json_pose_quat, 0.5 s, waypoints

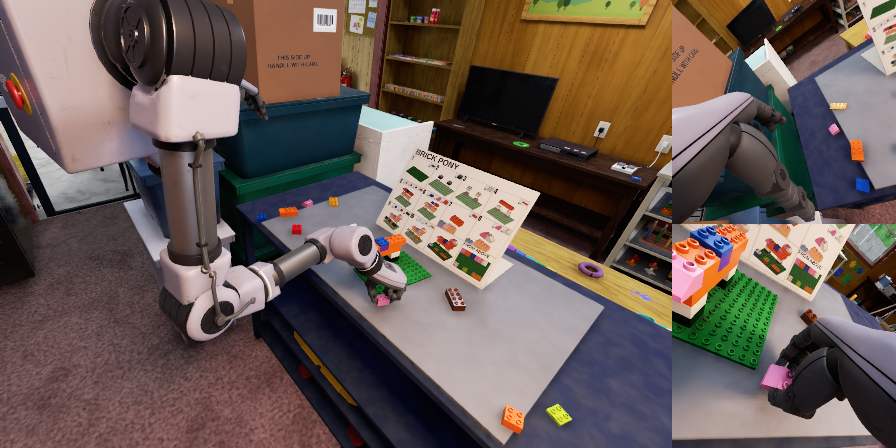R 396 -326 45, 0 0 -100, 85 -52 0, 25, tips 15 26 124, 22 67 125, 5 66 125, -11 40 58, -27 38 54. L 470 275 352, 0 0 -100, -100 0 0, 96, tips 15 12 123, 26 -105 124, 5 -106 125, -16 -106 122, -40 -102 103. Base. Camera -163 -605 642, 66 52 -53, 65 -76 5
{"right": {"position": [0.396, -0.326, 0.045], "rotation": [0.003, -0.872, -0.490, 0.000], "gripper": 0.025, "thumb": [0.015, 0.026, 0.124], "index": [0.022, 0.067, 0.125], "middle": [0.005, 0.066, 0.125], "ring": [-0.011, 0.040, 0.058], "little": [-0.027, 0.038, 0.054]}, "left": {"position": [0.470, 0.275, 0.352], "rotation": [0.000, 0.707, -0.707, 0.000], "gripper": 0.096, "thumb": [0.015, 0.012, 0.123], "index": [0.026, -0.105, 0.124], "middle": [0.005, -0.106, 0.125], "ring": [-0.016, -0.106, 0.122], "little": [-0.040, -0.102, 0.103]}, "base": [0.000, 0.000, 0.000]}

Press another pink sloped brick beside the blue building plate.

{"right": {"position": [0.430, -0.309, 0.073], "rotation": [0.002, -0.771, -0.636, 0.002], "gripper": 0.011, "thumb": [0.019, 0.059, 0.111], "index": [0.021, 0.049, 0.119], "middle": [0.005, 0.049, 0.118], "ring": [-0.011, 0.041, 0.056], "little": [-0.027, 0.039, 0.052]}}
